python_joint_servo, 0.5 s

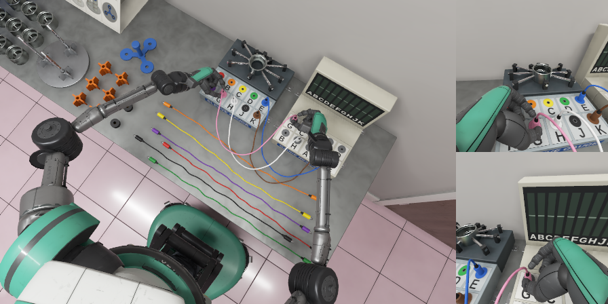R joints 55 25 -53 63 57 -38 46, 681 -77 912, 9 62 -78, 99 -15 0, 8, tips 15 30 124, 15 64 125, 6 43 74, -10 40 66, -21 39 60. L joints 56 49 -66 76 86 -27 33, 628 200 902, 9 -65 -76, -99 -13 0, 8, tips 15 -30 124, 15 -64 125, 7 -43 74, -10 -40 66, -22 -39 59. Torso joints 312. Base. Camera 275 -58 1877, 18 12 -98, 54 -84 0
right.servo_j([0.964, 0.432, -0.918, 1.097, 1.000, -0.660, 0.800])
right.gripper.move(0.008)
right.move_thumb(0.015, 0.030, 0.124)
right.move_index(0.015, 0.064, 0.125)
right.move_middle(0.006, 0.043, 0.074)
right.move_ring(-0.010, 0.040, 0.066)
right.move_little(-0.021, 0.039, 0.060)
left.servo_j([0.972, 0.863, -1.149, 1.324, 1.497, -0.478, 0.580])
left.gripper.move(0.008)
left.move_thumb(0.015, -0.030, 0.124)
left.move_index(0.015, -0.064, 0.125)
left.move_middle(0.007, -0.043, 0.074)
left.move_ring(-0.010, -0.040, 0.066)
left.move_little(-0.022, -0.039, 0.059)
torso.move(0.312)
base.move(0.000, 0.000, 0.000)

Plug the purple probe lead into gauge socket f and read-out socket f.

right.servo_j([1.051, 0.647, -0.940, 1.489, 0.845, -1.042, 0.948])
right.move_thumb(0.015, 0.031, 0.124)
right.move_index(0.015, 0.063, 0.126)
right.move_little(-0.021, 0.039, 0.059)
left.servo_j([1.141, 1.034, -1.183, 1.613, 1.172, -0.784, 0.845])
left.gripper.move(0.009)
left.move_little(-0.021, -0.039, 0.059)
